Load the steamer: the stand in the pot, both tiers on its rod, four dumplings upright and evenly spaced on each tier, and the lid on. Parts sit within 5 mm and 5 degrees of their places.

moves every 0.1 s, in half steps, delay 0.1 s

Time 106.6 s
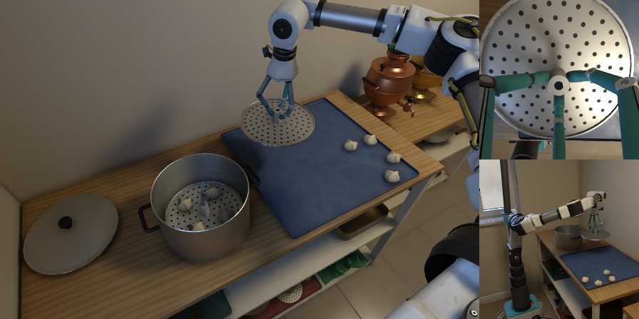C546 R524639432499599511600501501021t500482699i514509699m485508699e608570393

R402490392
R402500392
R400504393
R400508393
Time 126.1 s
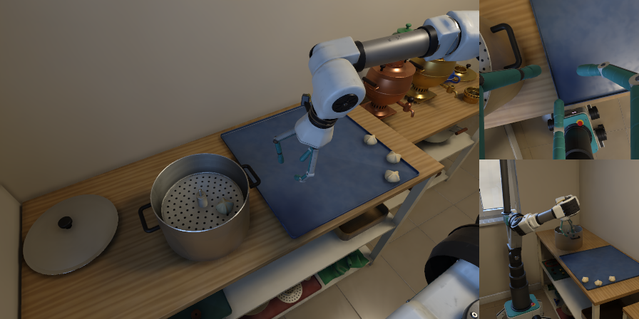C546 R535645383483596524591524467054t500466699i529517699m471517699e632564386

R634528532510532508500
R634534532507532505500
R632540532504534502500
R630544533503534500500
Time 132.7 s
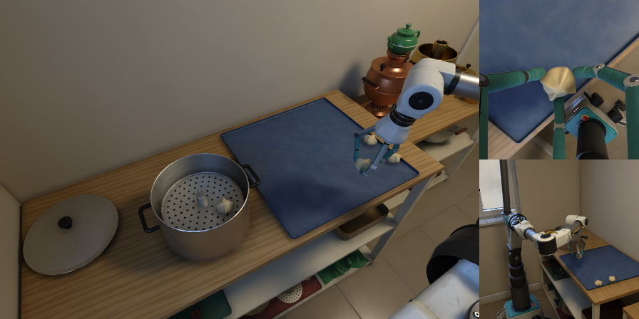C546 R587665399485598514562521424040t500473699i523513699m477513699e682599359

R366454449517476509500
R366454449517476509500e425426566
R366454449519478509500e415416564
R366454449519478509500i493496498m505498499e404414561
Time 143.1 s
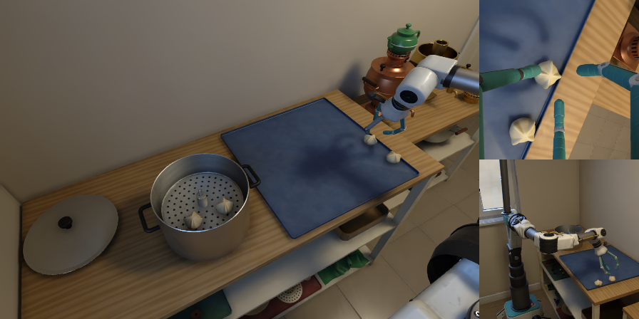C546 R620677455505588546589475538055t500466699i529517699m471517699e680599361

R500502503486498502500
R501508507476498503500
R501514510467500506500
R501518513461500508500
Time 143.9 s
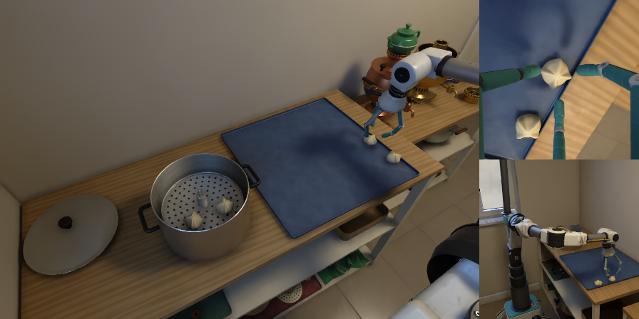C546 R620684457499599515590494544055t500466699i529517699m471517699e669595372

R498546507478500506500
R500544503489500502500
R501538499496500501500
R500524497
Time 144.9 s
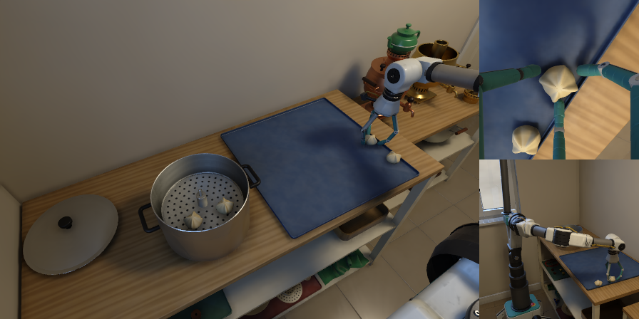C546 R620693458497600505589501545055t500466699i529517699m471517699e664597377

Rt500504500i496498500m504497500
Rt500504500i496498500m504498500
Rt500504500i496498500m504498500
Rt500504500i496497500m505498500
Rt500502500i496497499m505498499
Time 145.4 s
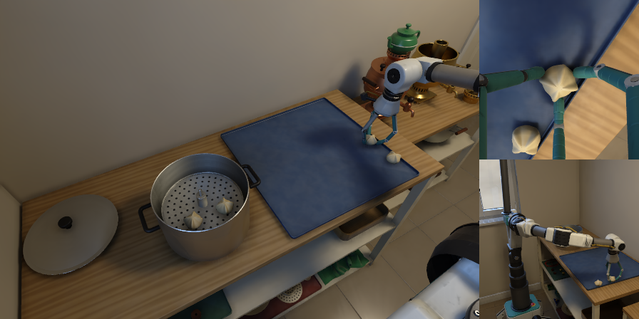C546 R620693458497600505589501545043t500472699i524514700m476514700e664597377

Rt500504499i493496498m507496498
R499484496
R499462496
R492432494m506496498
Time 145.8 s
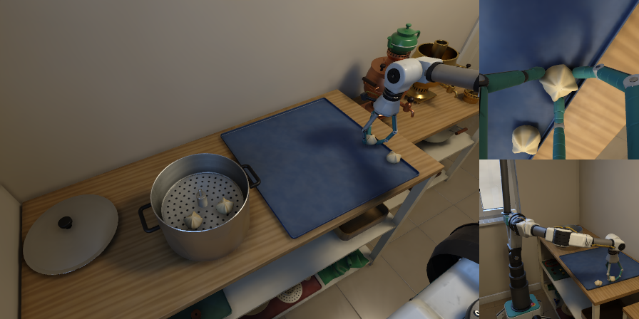C546 R620693458497600505589501545041t500472699i523513699m477513700e664597377

R481404488503502503500t500504499
R457396477504506507500
R428410460505512512500
R403430447506516516500
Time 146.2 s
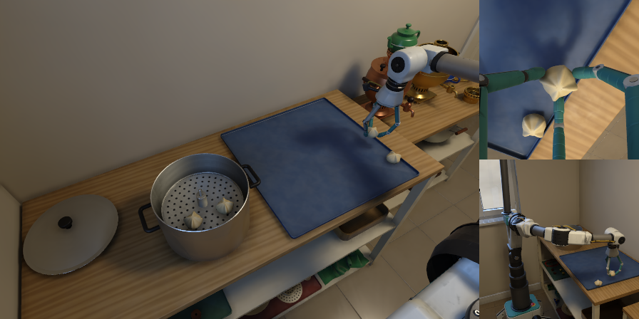C546 R618681456495600506590502544040t500472699i523513699m478513699e666594375

R387446441508518517500
R378452438509518519500
R376456435510518520500
R376458435510518520500
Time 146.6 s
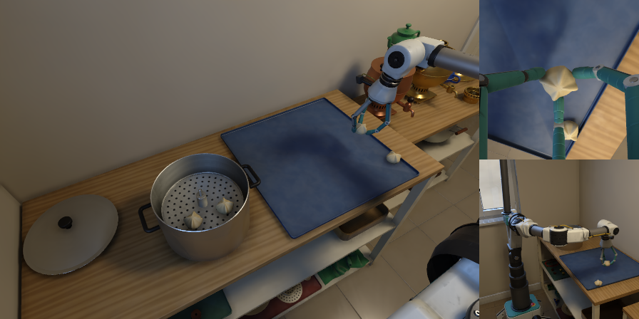C546 R598671448486598512593509535040t500472699i523513699m478512699e669593373

R378460435510518520500
R377460436509518522500
R377460433509518522500
R376460435509518522500e478466512
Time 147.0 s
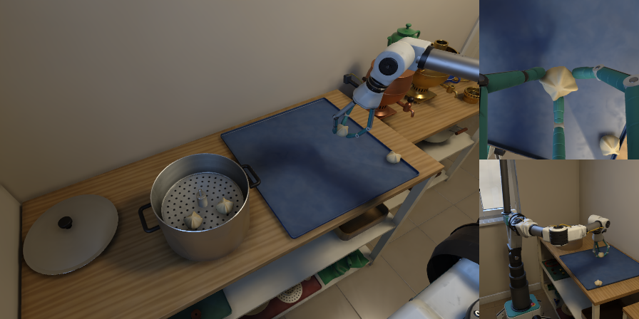C546 R581665440478596519595516527040t500473699i522513699m478512699e668593373

R376460435510518520500
R376460435510518520500
R377462433510518520500t500504499i495495499m505497499
R377462433509518522500
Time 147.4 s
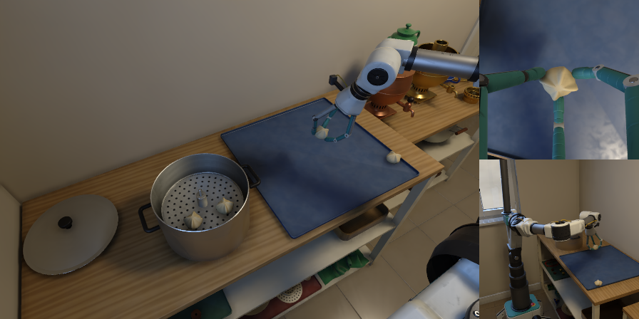C546 R560659430470592527595525518040t500473699i522513699m478512699e663587376

R376460435509518522500e440466533
R376460435509518522500e430458534
R376462435509520522500
R374464433508520517500
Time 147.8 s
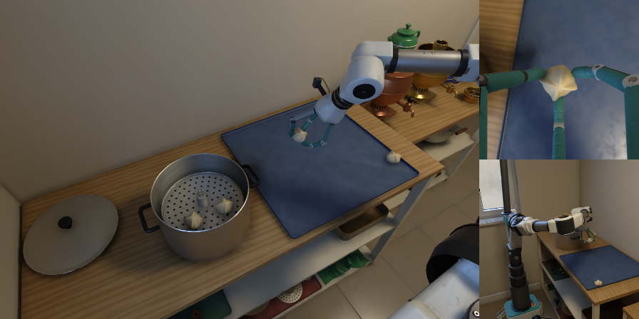C546 R540653421463586535593535511040t500472699i523512700m478512699e654581382

R373466435505520514500
R370468435501522510500e364444535
R368472436496524504500i494497498
R367476437487526495500
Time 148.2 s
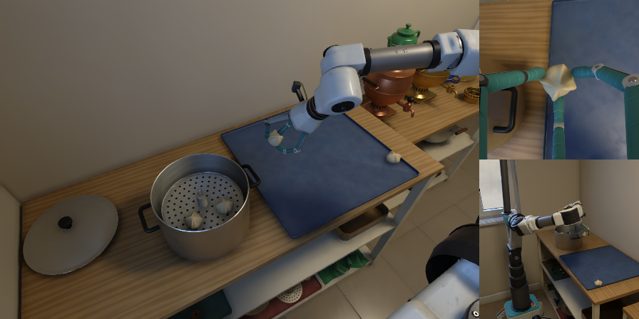C546 R520647412461582542590543501040t500472699i523512700m478512699e635573388

R366482439481528488500
R371488442475528482500e315470499
R379492448471528477500
R390494451470526476500
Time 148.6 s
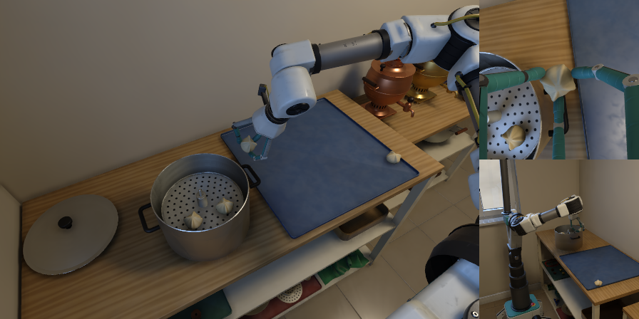C546 R500645403471587540591537484039t500473699i522512699m477512699e606565391

R397498456469526474500
R404502460469524474500
R408502462469522474500i495498498m505496498
R420502465471520477500
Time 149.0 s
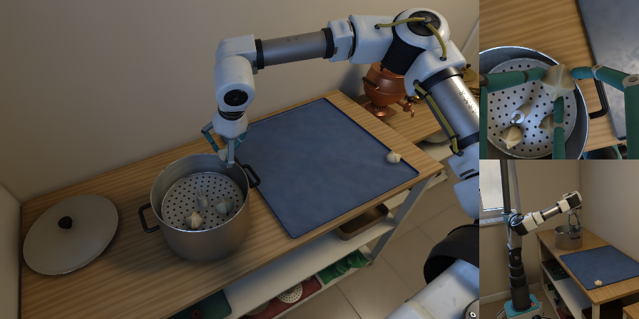C546 R484645395489596527592520466039t500473699i522512699m477512699e579565387

R433500471477516483500
R456500481485510489500
R476498489492506494500
hold
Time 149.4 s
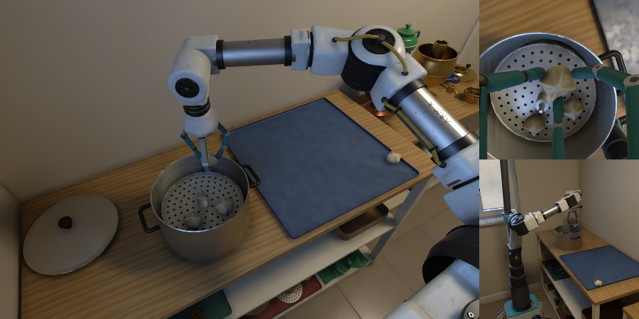C546 R473646390503599512589503455039t500473699i522513698m477511699e560571381

hold
R499498496
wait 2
Ri495497499m506498499
R500502497
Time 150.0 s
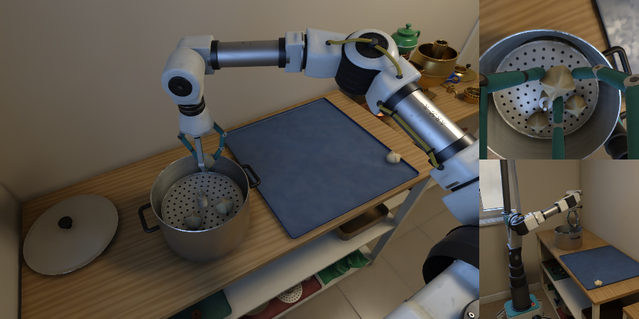C546 R472646390504599511589502454039t500473699i522513698m477511699e559571381

R500522497
R500550497
R501582499
R501600499
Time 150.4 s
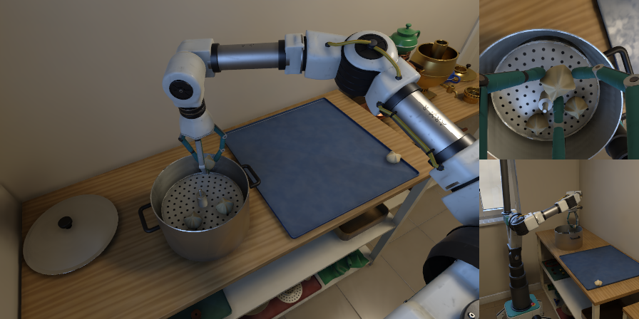C546 R472649390504599511589502454039t500473699i522513699m478512699e559573382

R501596499
R502580496
R502560496
R502544496t500503499i496498499m504498499
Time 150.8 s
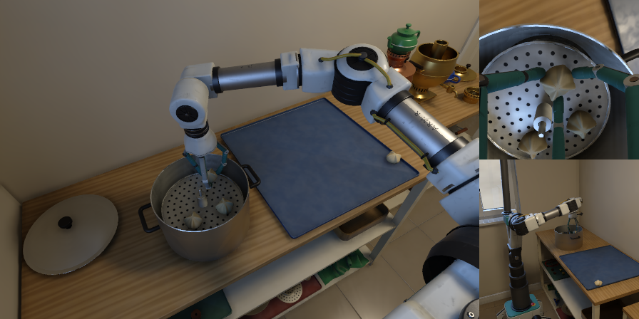C546 R473664390504599511589502454039t500473699i522513699m478512699e558580384

R500528497t500501500i499499500m501499500
Rt500499500i501500500m499500500
Rt500498500i501501500m499501500
Rt500498500i502501500m498501500
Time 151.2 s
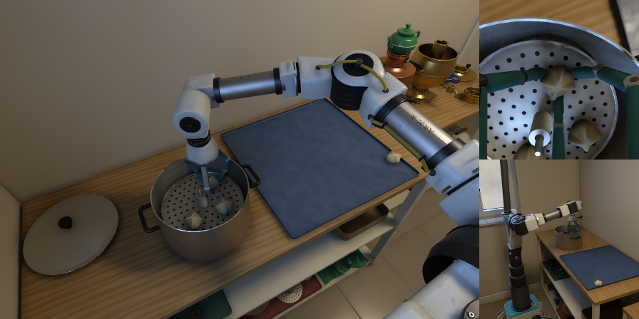C546 R473670390504599511589502454041t500472699i523513699m477512699e558583384

Rt500498500i502501500m498501500
Rt500497500i502501500m498501500
Rt500498500i502502500m497502500
Ri502502500m497502500
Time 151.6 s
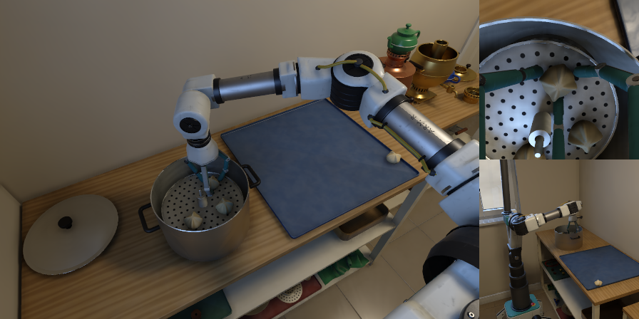C546 R473671390504599511589502454047t500469699i526514699m474514699e558583384

Rm498502500
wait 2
R500474497
R500448497
R499412499e502456490
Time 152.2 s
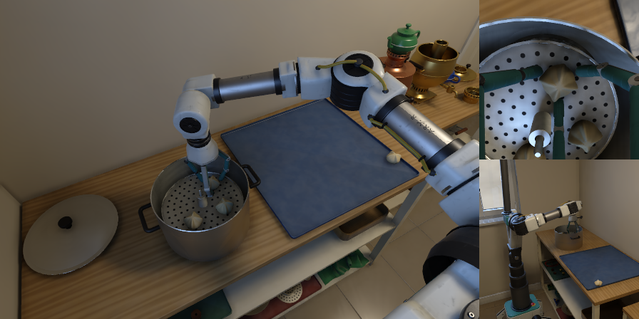C546 R473669390504599511589502454051t500468699i527516699m472516699e559582384

R503388497501500499500t500498500i502501500m498501500e506440486
R523378501507496502500e531432496
R551386505513492505500m499501500e565430509
R589416514520486507500e605434523
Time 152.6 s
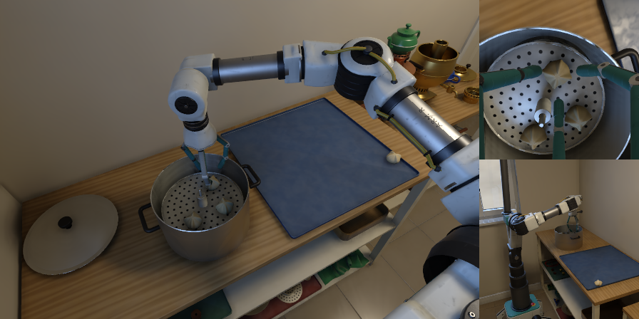C546 R473655390503599513589503454054t500467699i529517699m471516699e560574383

R617450521527482508500
R633478525531478510500
R639492525532476511500
R642498525532476511500
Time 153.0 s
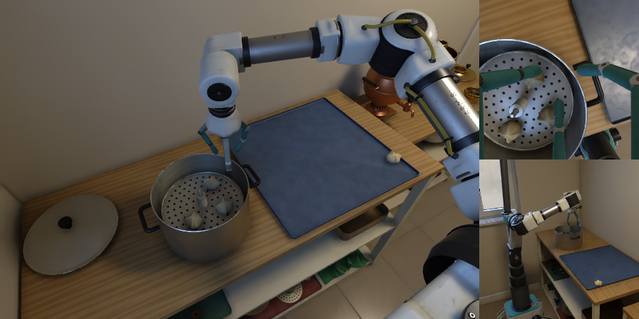C546 R492644395496596528593514465054t500467699i529517699m471517699e586563388

R643500524532476511500
R643500524532476511500e673496499
R642502525531476510500e676510491
R642506525528476507500e675522481
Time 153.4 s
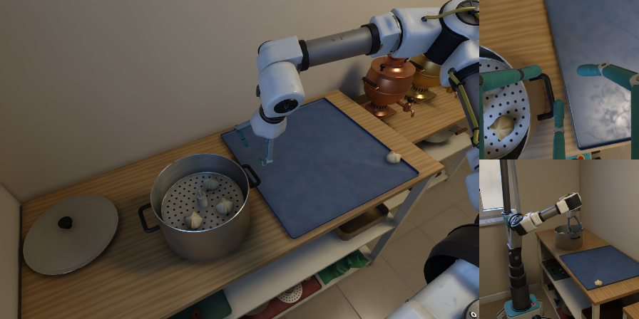C546 R511644400486590541595525479054t500467699i529517699m471517699e606561389

R639508525525478504500e680538474
R638514526523478501500e677550463
R639518528519480497500
R636522528516480491500
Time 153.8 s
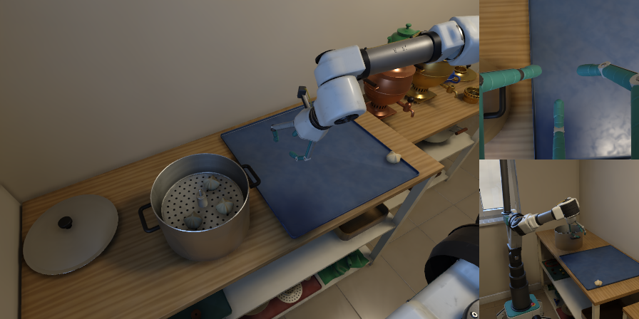C546 R536645406476581553595530498054t500467699i529517699m471517699e642568384

R635526529512482486500
R633530530509482483500
R630534530504484480500
R630538530501484477500
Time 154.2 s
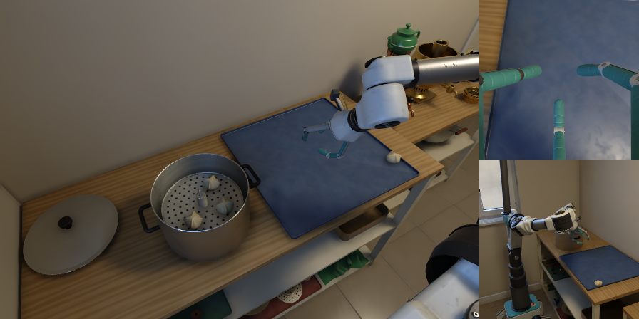C546 R555649411475579555596525508054t500467699i529517699m471517699e661578376

R627540530498486472500
R626542531497486470500
R626544531496486469500
R626546531496486469500
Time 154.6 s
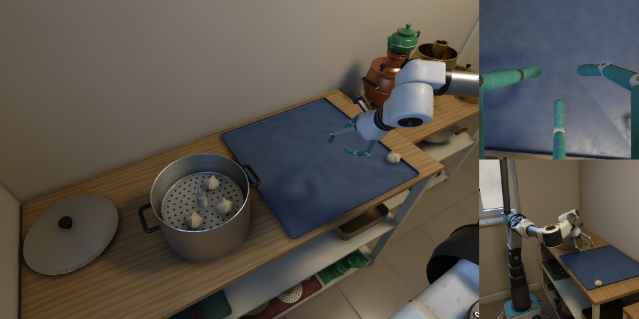C546 R579656417482583553598510518054t500467699i529517699m471517699e680596361

R626546531496486469500
R626546531496486469500e541566430
R626544531496486469500e539562432
R626546531496486469500e530558438
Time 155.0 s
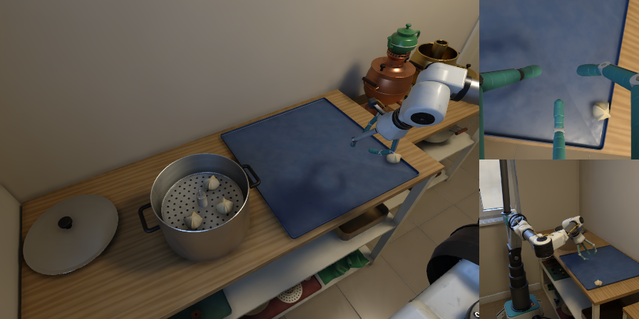C546 R597663422491586550597496525054t500467699i529517699m471517699e686603353

R625546530494486467500e527550443
R622544530496488469500e521542449
R615542528496488471500e518530454
R597534523497490476500e512522465
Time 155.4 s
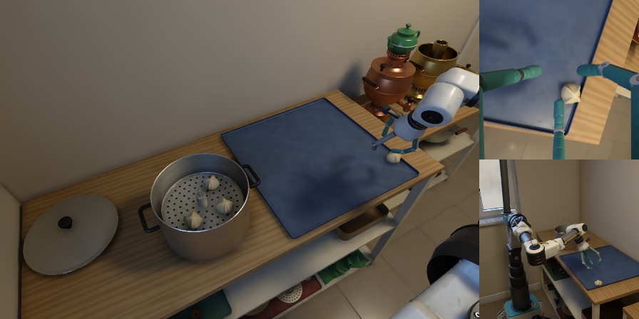C546 R618671427502588547593481532054t500467699i529517699m471517699e690611344

R573526518498492480500e510514475
R545514511e503508486
Re502508490
hold
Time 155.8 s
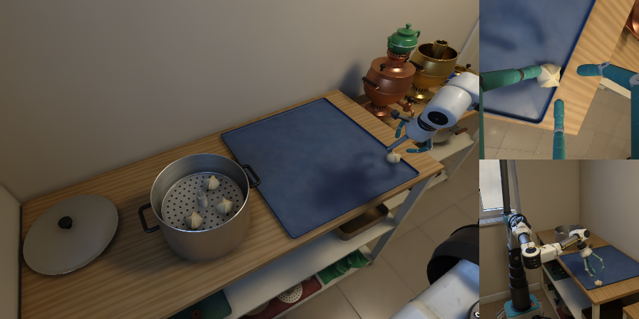C546 R632676431510588546588471537054t500467699i529517699m471517699e692614339

hold
hold
hold
R500500500491500502500t500501500i498499500m502499500
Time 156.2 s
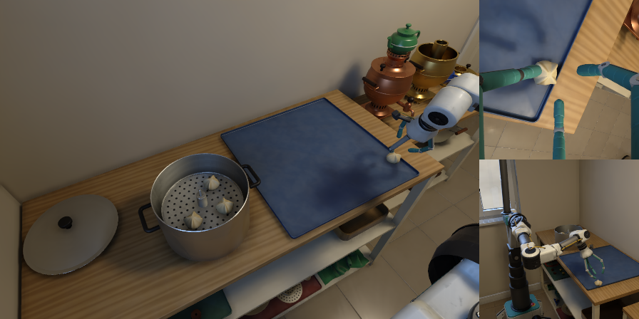C546 R633677431511588546588470537054t500467699i529517699m471517699e692615339

R501504501486500505500t500503500i496497499m505497499
R503510506476498509500t500501500i499499500m501499500
R504516510467498511500t500502500i497498500m504498500
R504518513461498514500t500500501i501501501m498501501
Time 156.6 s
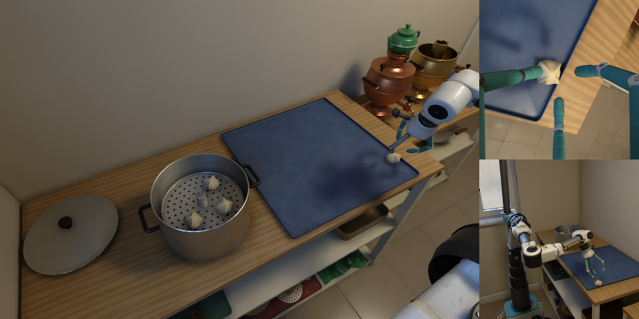C546 R633678431508592538588476540049t500468699i527515699m474515699e691613341

R502522514457500515500
R504528513457500515500
R504534513458500516500
R504542510467500514500
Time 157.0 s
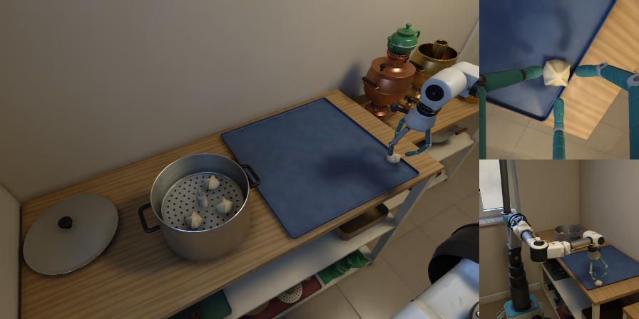C546 R633683432500599515589493544050t500469700i527516699m472516700e688607349

R502548509477500510500
R501546504487500506500
R500538500
R500524497
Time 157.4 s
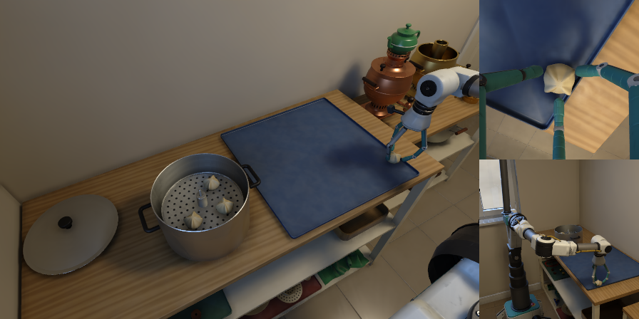C546 R633691433494600502590504544050t500469700i527516699m472516700e684602356

hold
hold
hold
R499498496
hold
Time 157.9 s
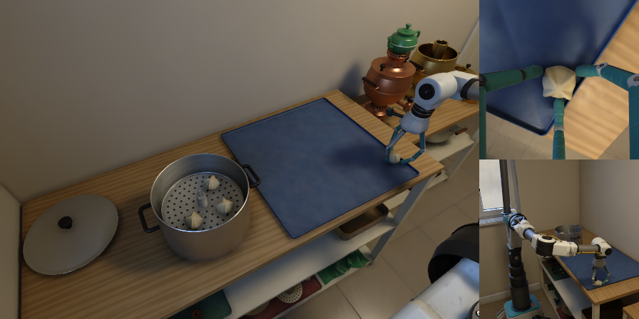C546 R633694433494600502590505544050t500469700i527516699m472516700e683602357

Rt500503500i498499500m503498500
Rt500506500i496497500m505497500
Rm505497500
Rt500506500i496498500m505497500
Rt500504499i495498499m505497499
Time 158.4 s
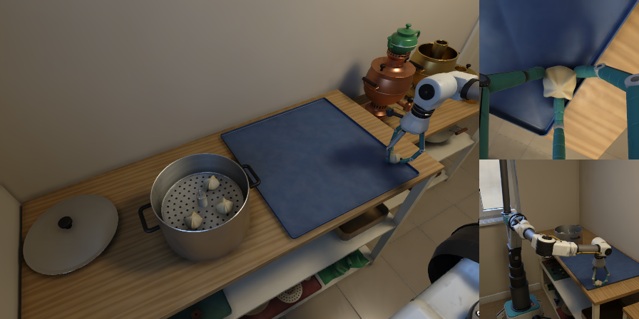C546 R633694433494600502590505544042t500473700i525514700m476514700e683602357

Rt500506498i492496498m508496497
R500494497
R500474497i493495498
R496446496m507495498
R483414494501500501500
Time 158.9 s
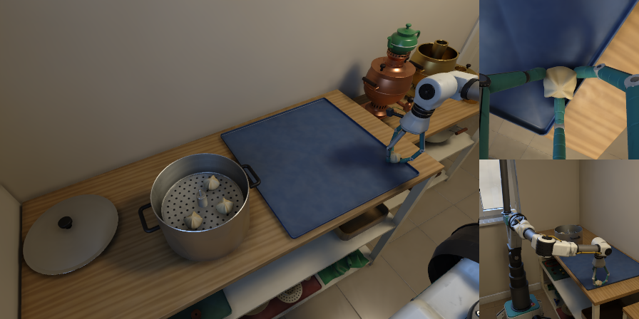C546 R633692433494600501590505544041t500474699i524514700m477514699e684602356

R467394487503500503500
R435402476508500506500
R405420464511500509500
R383440458514502512500
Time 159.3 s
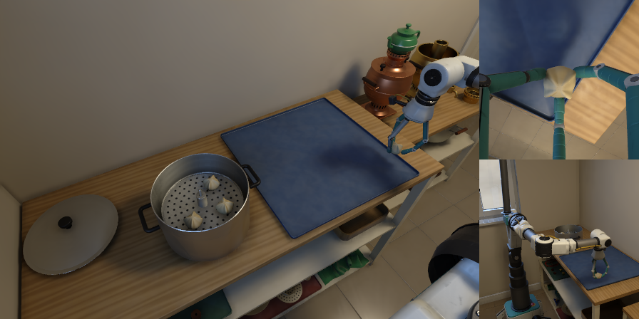C546 R627678431492600504589505544040t500474699i524514699m477513699e685602355

R372450454515502513500
R368456453516502515500
R369458451515502516500i492497498
R368458453515502516500
